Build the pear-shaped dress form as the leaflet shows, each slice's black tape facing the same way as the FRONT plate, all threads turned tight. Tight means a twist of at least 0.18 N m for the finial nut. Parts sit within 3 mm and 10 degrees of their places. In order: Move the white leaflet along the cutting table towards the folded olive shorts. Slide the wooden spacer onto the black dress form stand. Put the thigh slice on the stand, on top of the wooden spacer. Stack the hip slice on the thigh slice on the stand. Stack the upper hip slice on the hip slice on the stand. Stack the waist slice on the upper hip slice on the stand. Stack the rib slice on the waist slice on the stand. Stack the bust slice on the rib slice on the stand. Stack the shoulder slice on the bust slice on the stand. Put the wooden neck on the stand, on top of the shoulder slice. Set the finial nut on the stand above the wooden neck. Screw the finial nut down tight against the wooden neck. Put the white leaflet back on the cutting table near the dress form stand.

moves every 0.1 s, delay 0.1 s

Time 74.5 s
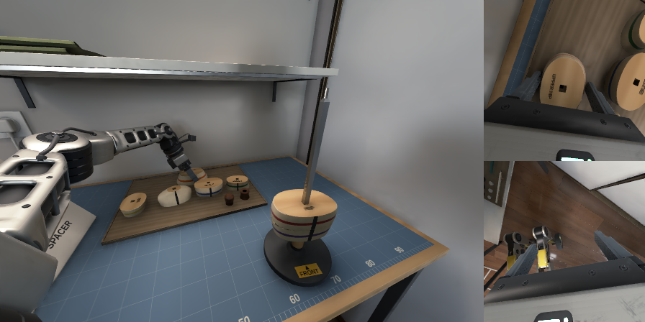C524 R603566241500600500588500452110e618533174 L451586399539591516546495412086e415531320 E528524

L500502500500500500490
L500502500500500500490
hold
hold
hold
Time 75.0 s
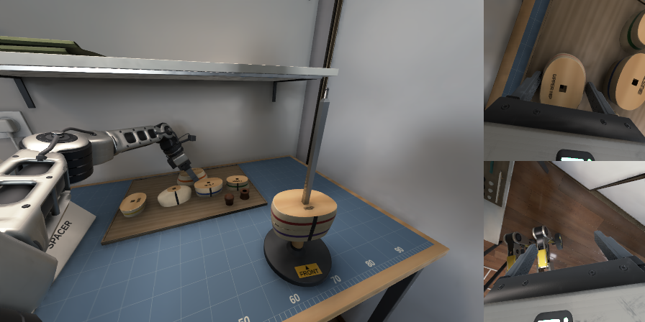C524 R603566241500600500588500452110e618533174 L451586399540590516546495412085e415531320 E528524

hold
L500494500
L500485500e500491498
L500473499501499500500e498487497
L503466497501498500500e496485494
L509467487501492501500e484486486
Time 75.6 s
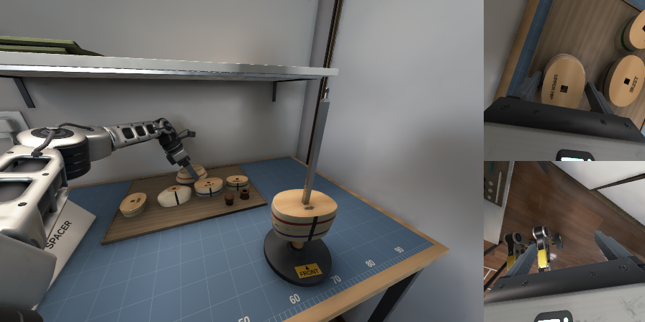C524 R603566241500600500588500452110e618533174 L451581399539590516547495412084e415528319 E528524

L516473476502486501500e472493479
L521483467504481501500e467501475
L523494463504478500500e472508479
L525501459504477500500e478510482
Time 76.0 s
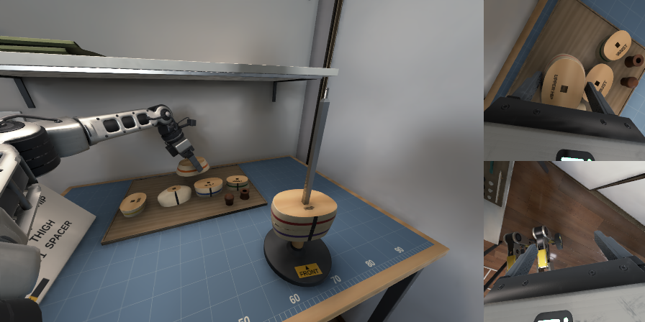C524 R603566241500600500588500452110e618533174 L457569390534590527563500422084e405525311 E528524

L526503456504475500500e485508487
L525504453504474499500
L523505452504473499500
L522506452503472498500
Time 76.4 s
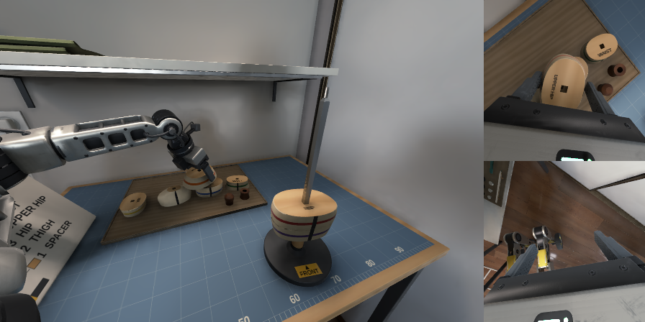C524 R603565241500600500588500452110e618533174 L467570371521588543586504450084e397528305 E528524

L522506451501471497500
L522505450498471496500
L523502450496472495500e531472518
L524502451495473495500
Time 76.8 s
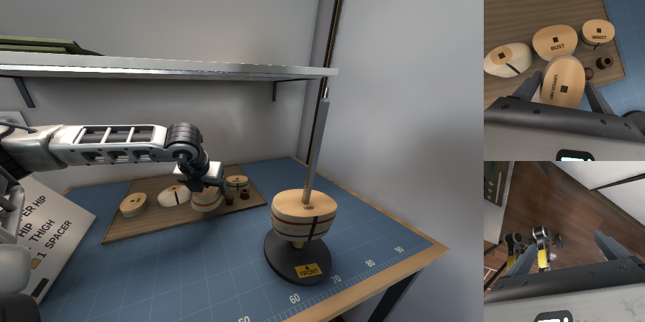C524 R603565241500600500588500452110e618533174 L476572350504586551599501489084e403523309 E528524

L523504453494475496500
L519513462494480497500
L514522473496486498500
L508526484497492498500
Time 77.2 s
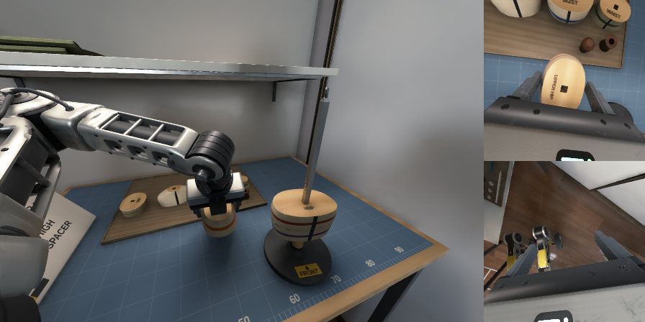C524 R603566241500600500588500452110e618533174 L485575331493589545597496524084e419513317 E528524

L504523493498496499500
L501514498
L501505499
hold
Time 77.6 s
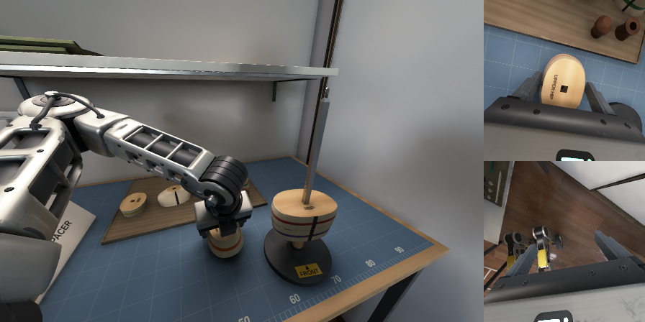C524 R603565241500600500588500452110e618533174 L488584327490591541595495532084e425515320 E528524

hold
hold
L499505501
L499510501500500499500e499503501
L499511500e501502501
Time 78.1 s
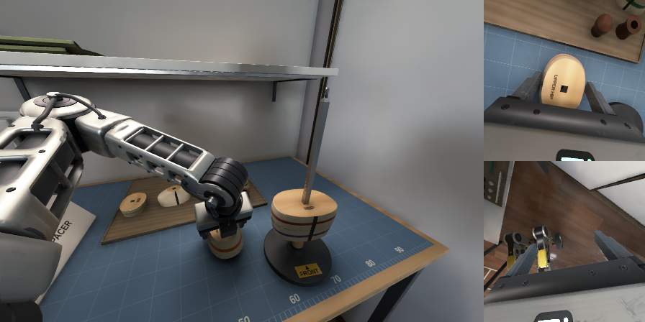C524 R603566241500600500588500452110e618533174 L488585327491591541595495532084e425515321 E528524

L499508500500500500526
hold
L500502500
hold
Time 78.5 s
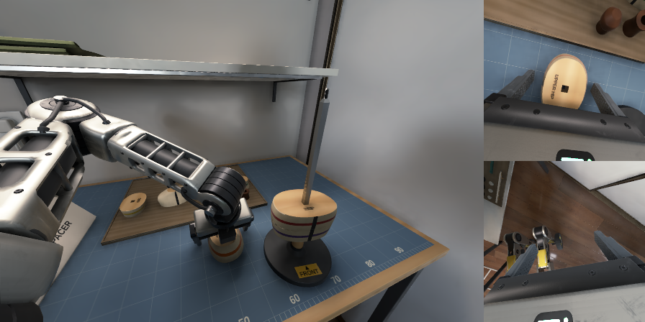C524 R603566241500600500588500452110e618533174 L487588327491591541595495532110e426516321 E528524

hold
hold
L500490500
L500478500
L500467500
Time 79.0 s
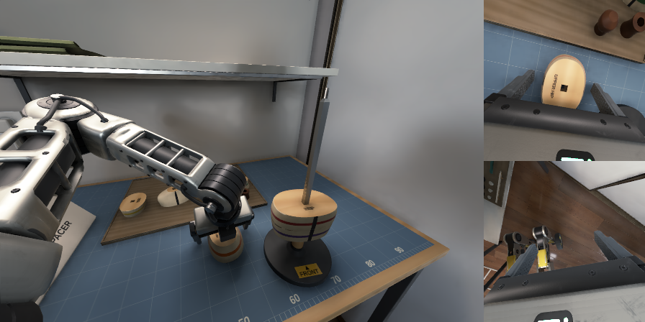C524 R603566241500600500588500452110e618533174 L487585327491591541595495532110e425516321 E528524

L500463501500502500500
L502474502500512501500
L503488503500522501500e484501492
L503497503501527501500e481507492
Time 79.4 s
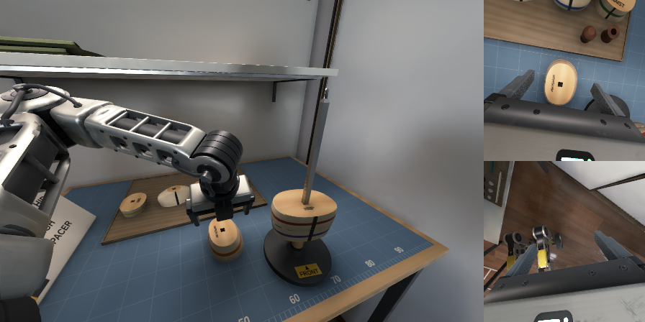C524 R603566241500600500588500452110e618533174 L488573327496591542598495521110e421512317 E528524

L503498503501529502500
L504499503501529502500
L504499503501529502500
L503500502502529502500
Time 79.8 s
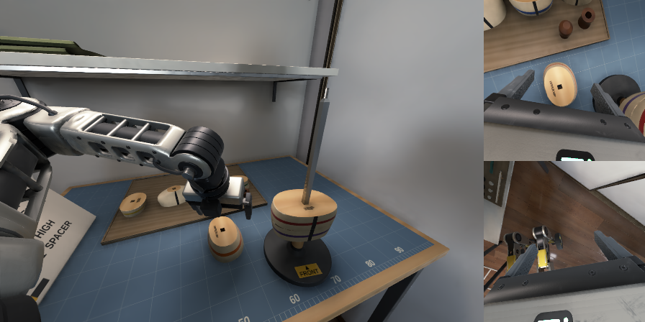C524 R603566241500600500588500452110e618533174 L489572329512590542598497479110e413516314 E528524

L503500502502529502500e483509490
L503500501502529502500
L503499501502529502500
L502500500502530502500
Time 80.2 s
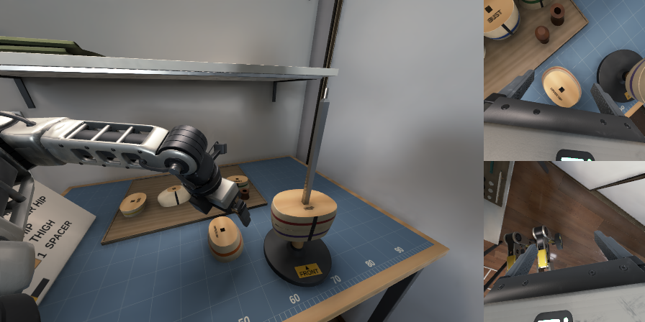C524 R603566241500600500588500452110e618533174 L491572329526590536580501440110e405521311 E528524

L502500500502530501500
L503500499502529501500
L503500499502529500500
L502500498501529499500
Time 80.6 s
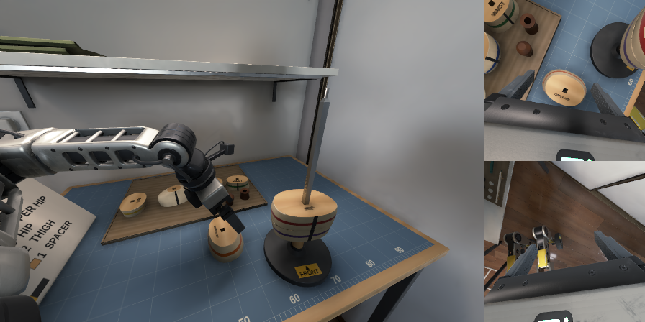C524 R603566241500600500588500452110e618533174 L492572329538589525547505412110e400526307 E528524

L502500497501529498500
L502499496501529497500
L502499496500529497500
L501498496499530496500
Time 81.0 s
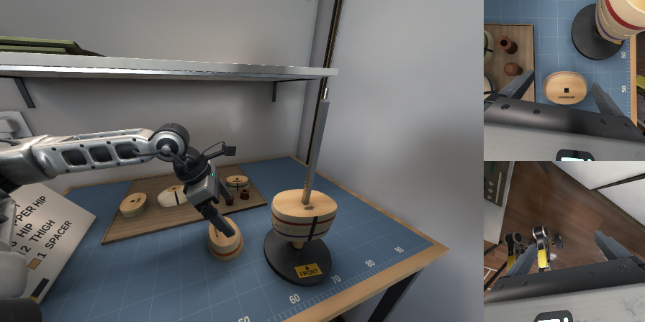C524 R603566241500600500588500452110e618533174 L492572328548588507506505400110e397530305 E528524

L501497495498530496500
L500496495498529495500e506496505
L500495496497529495500
L499494497497528495500
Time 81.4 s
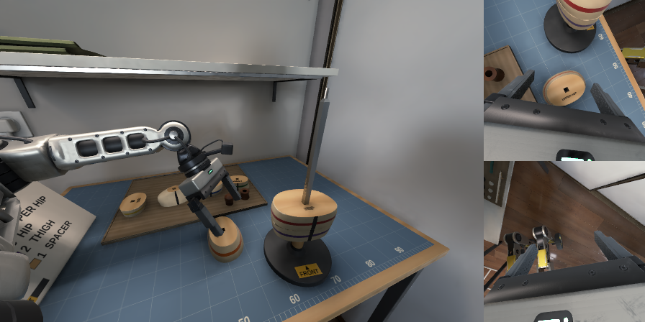C524 R603566241500600500588500452110e618533174 L493570326552584483464503407110e398530307 E528524

L498494496496528494500
L498492496495529494500
L497492497495529494500
L497495498495527494500
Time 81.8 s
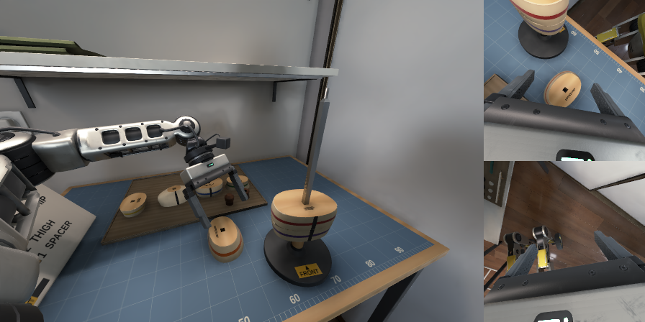C524 R603566241500600500588500452110e618533174 L492567324544577453425503434110e406529313 E528524

L496499498495526495500e520497514
L496504498496523496500e520497513
L496510498496519497500
L497516499497513498500
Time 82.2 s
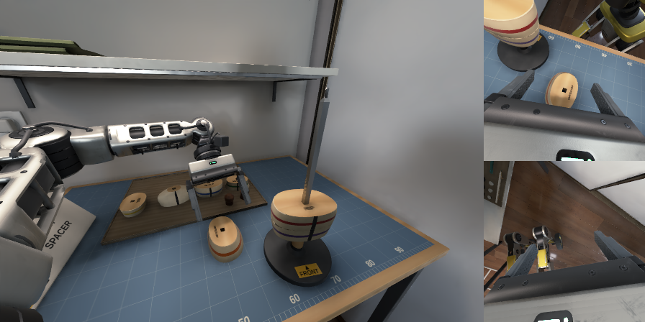C524 R603566241500600500588500452110e618533174 L490567324531571437409504460110e412528318 E528524

L499517500499507499500
L499511500
L499504500500500500500
hold
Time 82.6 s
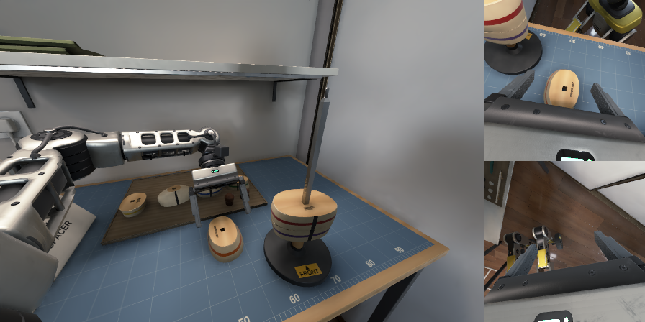C524 R603566241500600500588500452110e618533174 L490573323526569433405505468110e416530320 E528524

hold
hold
L500510500
L500521500500501500500
L500528500
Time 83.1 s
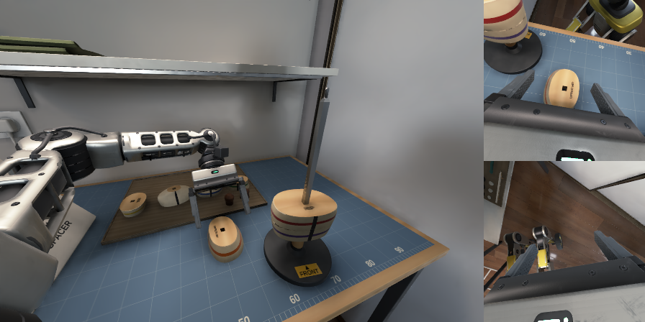C524 R603566241500600500588500452110e618533174 L490574323526569433405505468110e416530320 E528524

L500528500
L500524500
L500517500e503503502
L501509500e502499501
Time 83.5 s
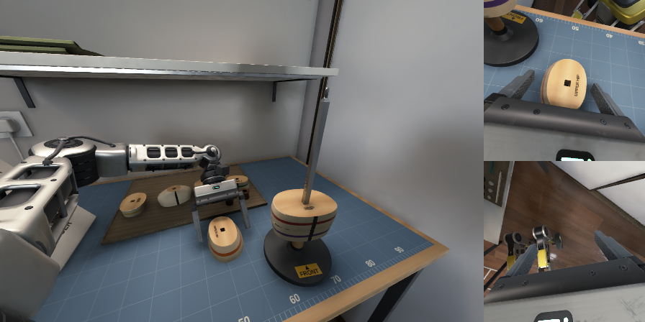C524 R603566241500600500588500452110e618533174 L490586323526569432405505469110e417535321 E528524

hold
L500502500500500500460
L500502500501500500460
L501501500501500499460
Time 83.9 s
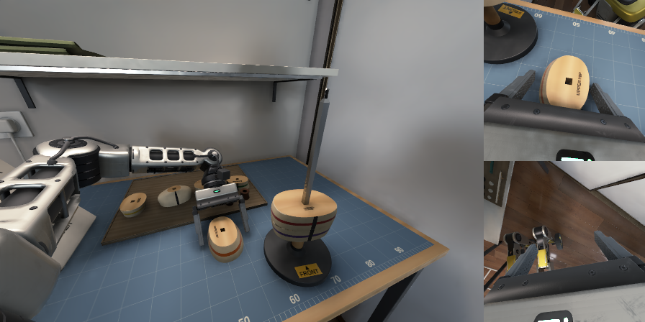C524 R603566241500600500588500452110e618533174 L489588323525569432405504469092e418534322 E528524

L501502500500500499490
L501502500500500500490
L501502500500500500490
hold
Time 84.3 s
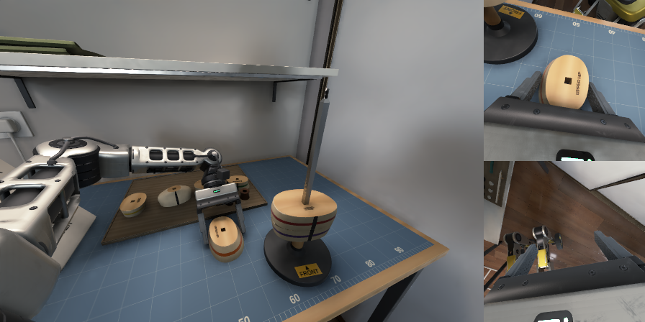C524 R603566241500600500588500452110e618533174 L490588324525569432405505470086e418534322 E528524

L500502499
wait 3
L500494499
L500485499
L500474500501500500500
L501467500501499500490
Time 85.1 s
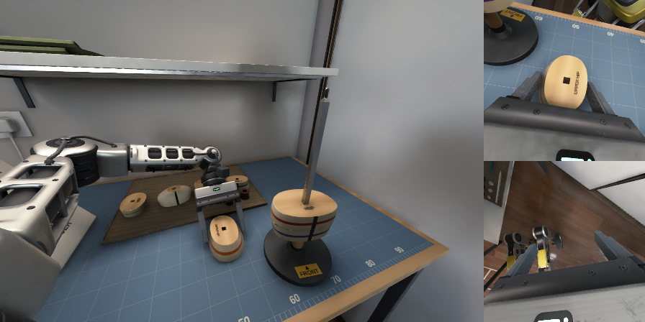C524 R603566241500600500588500452110e618533174 L490585323525569432405505469084e417534321 E528524

L504460496502495500490
L507456490503489500490e486484489
L511455484505482499500
L515456480507477499500
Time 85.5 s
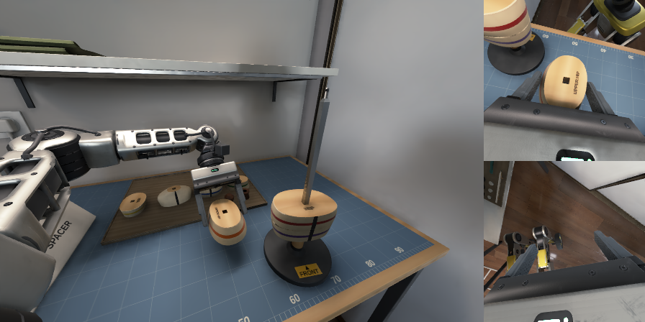C524 R603566241500600500588500452110e618533174 L491569321530571437408506462084e413528318 E528524

L516455480507474499500
L515454482506473499500
L512451489504473499500
L509448496502474498500
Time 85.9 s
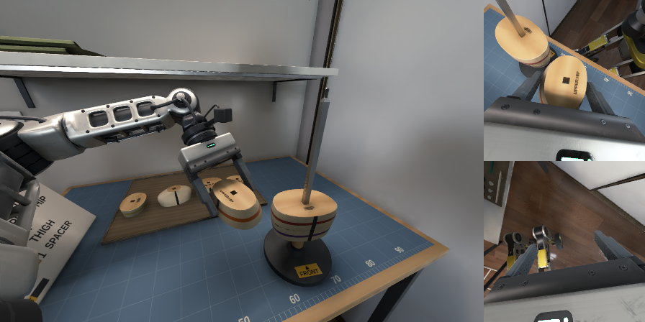C524 R603566241500600500588500452110e618533174 L498550313551577460428513432084e404524311 E528524

L505446504500474498500e497483491
L502446510498475498500e500480492
L499447515496475498500e503480494
L497448518495476498500e505480495
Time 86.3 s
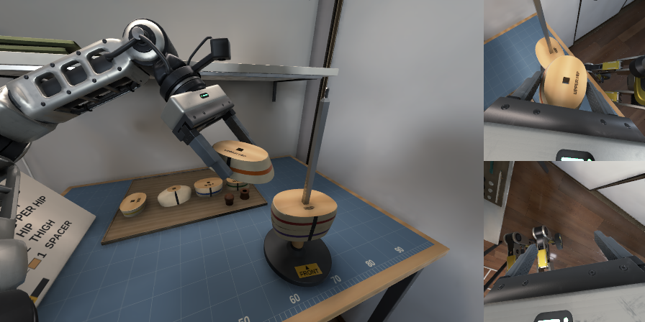C524 R603566241500600500588500452110e618533174 L500527314563575483459515410084e403517307 E528524

L496450519495476497500e506479494
L495454519495476497500
L494460517496479497500
L494466515497482497500
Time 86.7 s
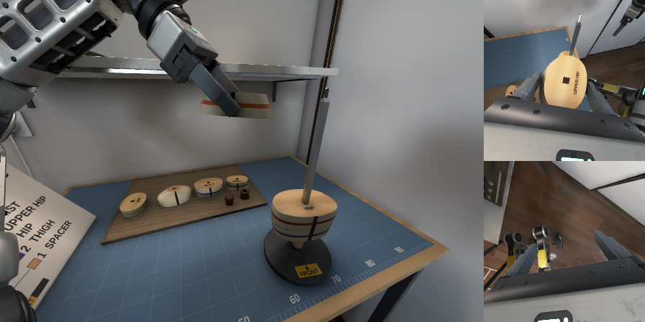C524 R603566241500600500588500452110e618533174 L498506322569572501494508401084e405509304 E528524

L495474513499486497500
L497482510500490497500
L498490506500495498500
hold
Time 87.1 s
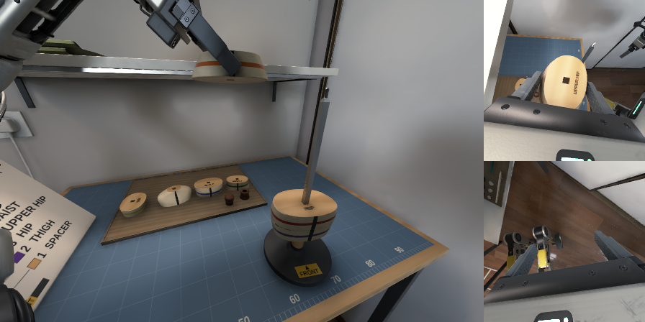C524 R603566241500600500588500452110e618533174 L496494327570570514515505401084e407504303 E528524

hold
hold
hold
L509500497
L519499494501499500500
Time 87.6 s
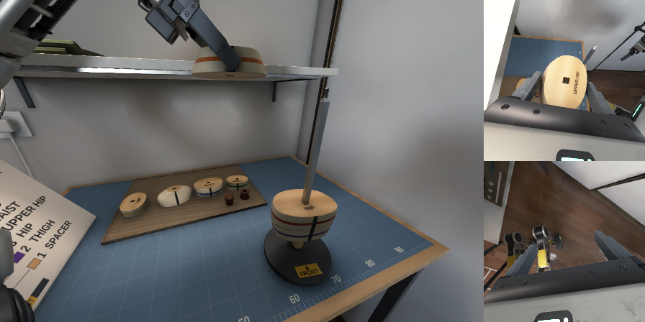C524 R603566241500600500588500452110e618533174 L496493328571569515516505401084e407504303 E528524

L528498491
L534498489501500500500e517482500
L540498487502500500500
L544498486502499500500
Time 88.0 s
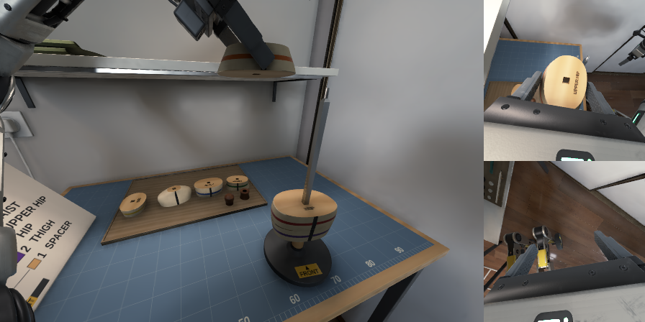C524 R603566241500600500588500452110e618533174 L509493324570569517517506402084e413498303 E528524

L542500486502499500500
L537502488
L528502491501500500500
L521503493501500500500
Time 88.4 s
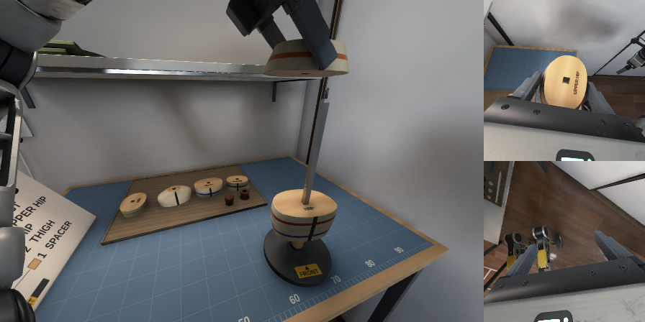C524 R603566241500600500588500452110e618533174 L526493318569569519518509402084e424490304 E528524

L515503495e509493497
L510504497
L506505498
L503508499
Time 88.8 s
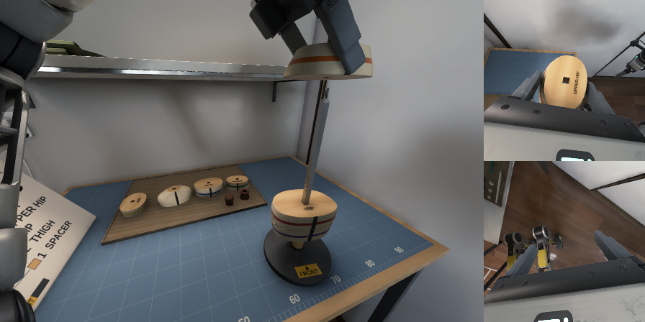C524 R603566241500600500588500452110e618533174 L532495316569569520518510402084e429487303 E528524

L501509500
L500509500
L500511500
L500513499
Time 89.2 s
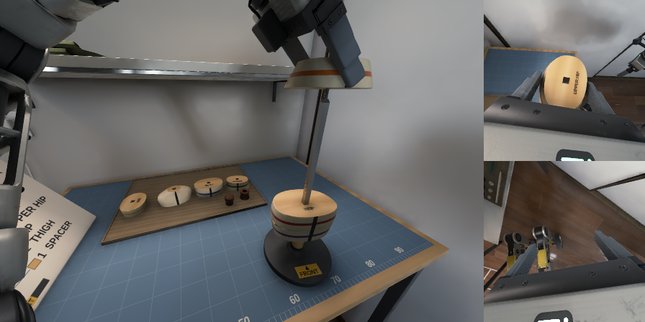C524 R603566241500600500588500452110e618533174 L533498316569569520518510402084e428488304 E528524

L500514500
L500515500
L500520500
L499526500
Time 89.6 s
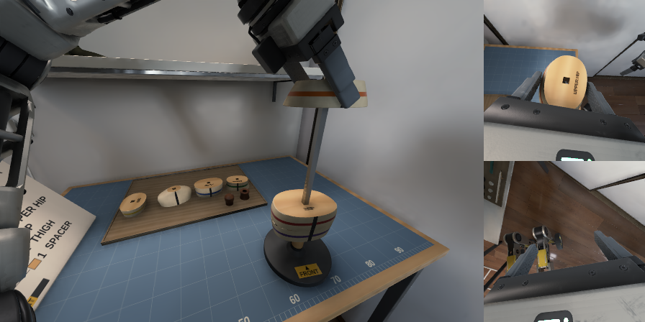C524 R603566241500600500588500452110e618533174 L533505316570569520518509402084e427490305 E528524

L499533500
L500540500e492508503
L500547500
L499551500
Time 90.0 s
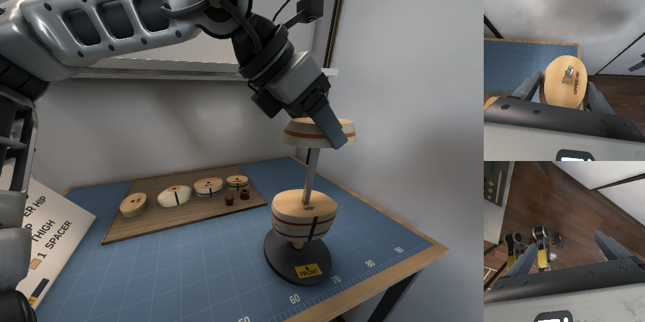C524 R603566241500600500588500452110e618533174 L533521316569569520518510402084e424494307 E528524

L499551500
L500546500
L500539500e502505505
L499532500
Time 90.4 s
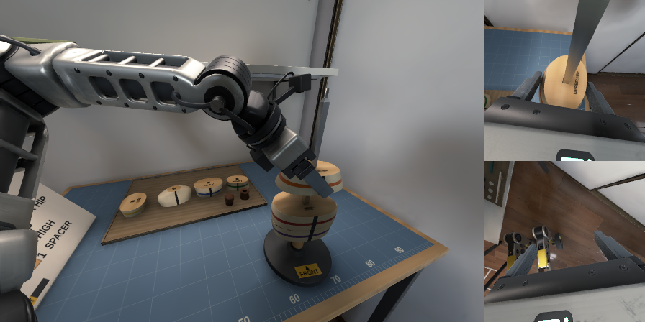C524 R603566241500600500588500452110e618533174 L533541316569569520518509402084e423499310 E528524

L499523500
L500516500500500500522
L500508500
hold
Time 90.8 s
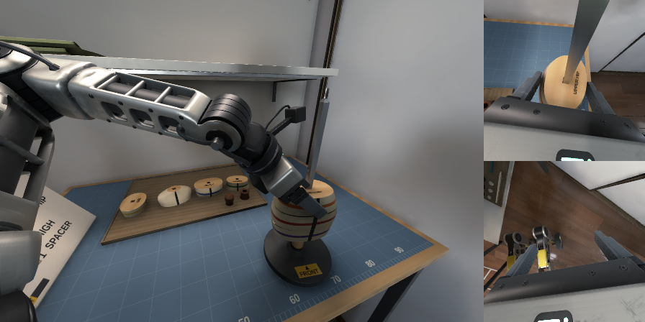C524 R603566241500600500588500452110e618533174 L533551316570569520518510402106e424500312 E528524

hold
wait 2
L493493498
L486486495
L478479493
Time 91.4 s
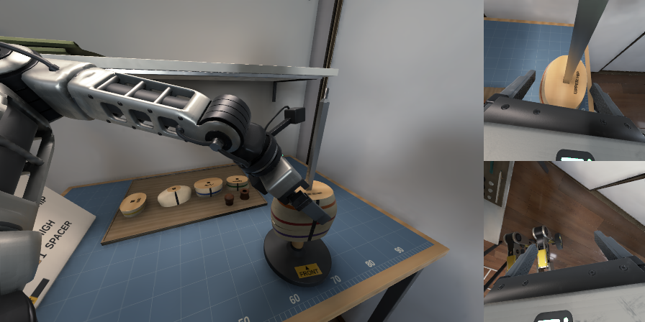C524 R603566241500600500588500452110e617533174 L531550316569569520518509402106e422501311 E528524

L474477495
L470483507
L466493521500500500486
L465502532499501500500e469533492
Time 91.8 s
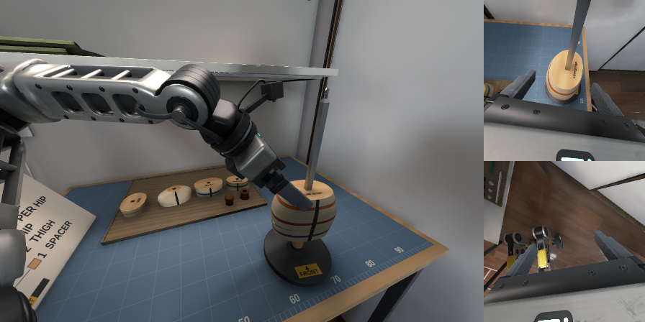C524 R603566241500600500588500452110e618533174 L521541315570569520518510402106e410506307 E528524

L467509538499502500500e475531492
L473516542498503500500
L480522543497504499500
L486523545497504499500
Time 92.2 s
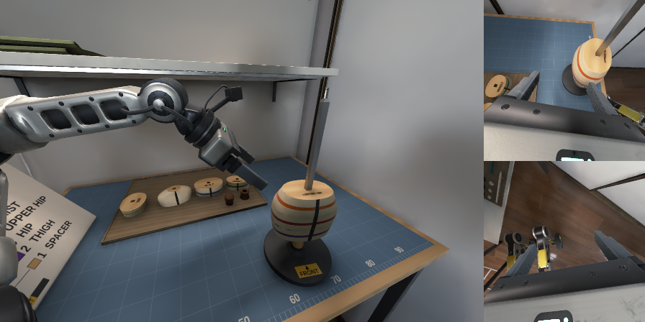C524 R603566241500600500588500452110e618533174 L507544331571569517516508402092e400519305 E528524

L490522547498503499500
L492519549498503500500
L491515550498503500500
L491512551499502500500
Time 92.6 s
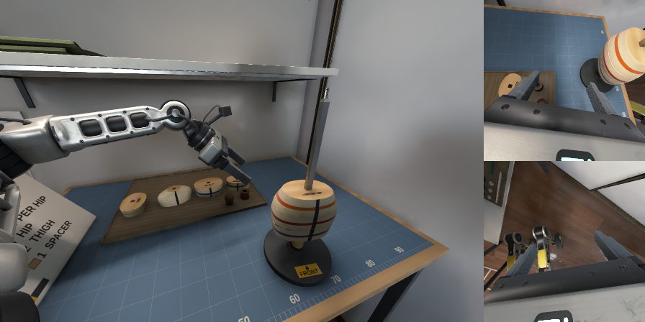C524 R603566241500600500588500452110e618533174 L502553351572568509510503401092e401524308 E528524

L491512551499501501500
L492513549499501501500e526498519
L494515546e527500518
L496519537500500500500
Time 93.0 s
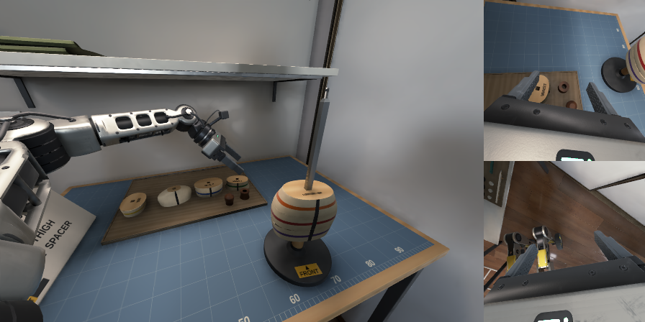C524 R603566241500600500588500452110e618533174 L499559372572569505507500400092e411524316 E528524

L497522527500500501500
L498521517
L499517509
L500510503
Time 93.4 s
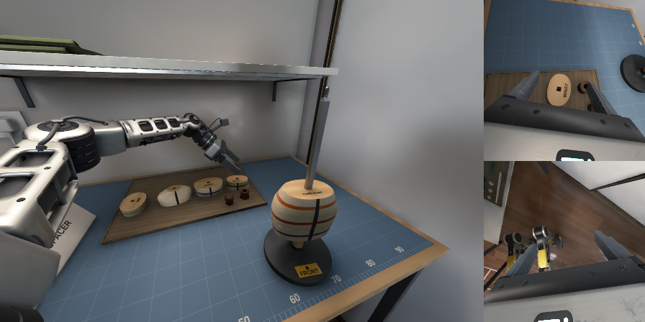C524 R603565241500600500588500452110e618533174 L497567384572570504506500400092e420526321 E528524

hold
L500500500500500500500
hold
hold
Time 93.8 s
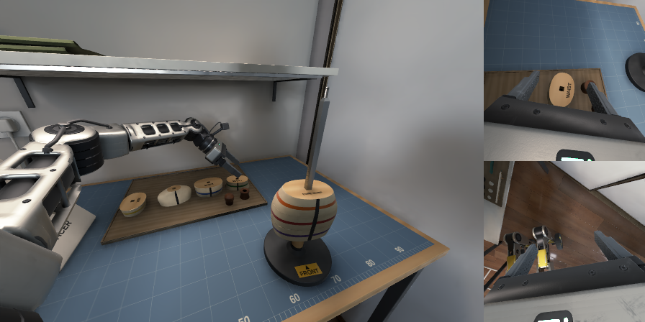C524 R603565241500600500588500452110e618533174 L497570385572570505507500400092e420527322 E528524

hold
L500510500500500500494
L500521500
L500528500
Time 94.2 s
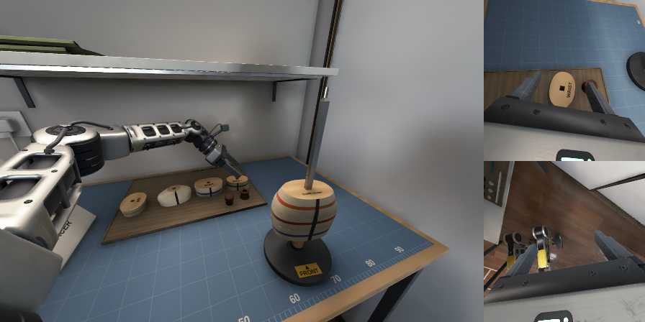C524 R603565241500600500588500452110e618533174 L497573385572570505507500400086e420528322 E528524

L500528500
L500523500
L500517500
L500508500
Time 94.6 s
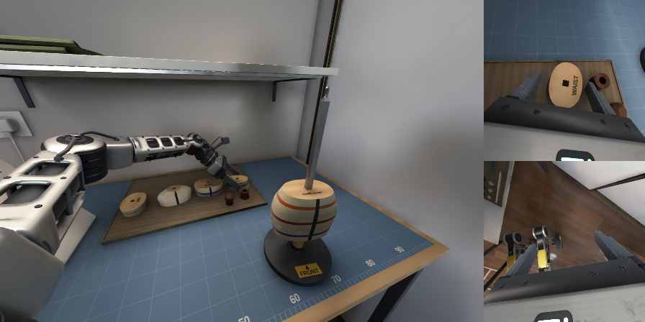C524 R603565241500600500588500452110e618533174 L497583385572570505507500400086e420533323 E528524

L500503500
hold
L500500500500500500460
L500500500500500500460
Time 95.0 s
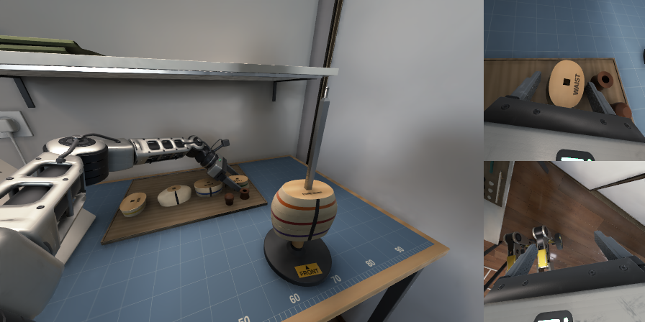C524 R603565241500600500588500452110e618533174 L497585385572569505507500400083e420534323 E528524

L500500500500500500460
L500500500500500500490
L500500500500500500490
L500500500500500500490
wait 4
L500492499
L501483499e499489498
